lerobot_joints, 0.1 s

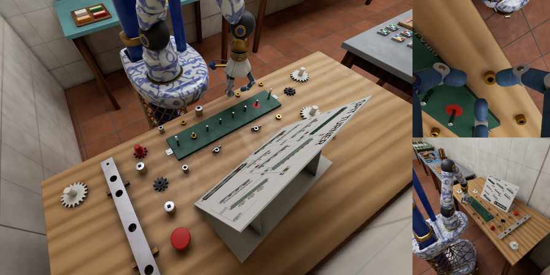R joints -21 13 16 133 -7 35 -72, 325 185 882, 0 -1 -100, -40 91 -1, 38, tips 0 -27 133, 24 13 133, -23 13 132. Torso joints 498. Base. Camera 778 -216 1423, -50 28 -82, 54 84 -5
{"j1.pos": -20.6, "j2.pos": 13.2, "j3.pos": 15.8, "j4.pos": 132.6, "j5.pos": -6.9, "j6.pos": 35.1, "j7.pos": -72.2, "grip.pos": 27, "thumb_x.pos": 0.0, "thumb_y.pos": -27.1, "thumb_z.pos": 133.0, "index_x.pos": 23.6, "index_y.pos": 13.3, "index_z.pos": 132.6, "middle_x.pos": -23.2, "middle_y.pos": 13.2, "middle_z.pos": 132.1, "t1.pos": 497.9, "forward.pos": 0.0, "left.pos": 0.0, "turn_left.pos": 0.0}

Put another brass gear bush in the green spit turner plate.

{"j1.pos": -25.5, "j2.pos": 16.2, "j3.pos": 13.7, "j4.pos": 132.2, "j5.pos": -7.3, "j6.pos": 32.1, "j7.pos": -73.0, "grip.pos": 27, "thumb_x.pos": 0.0, "thumb_y.pos": -27.1, "thumb_z.pos": 133.0, "index_x.pos": 23.9, "index_y.pos": 13.4, "index_z.pos": 132.8, "middle_x.pos": -23.3, "middle_y.pos": 13.2, "middle_z.pos": 132.0, "t1.pos": 498.1, "forward.pos": 0.0, "left.pos": 0.0, "turn_left.pos": 0.0}
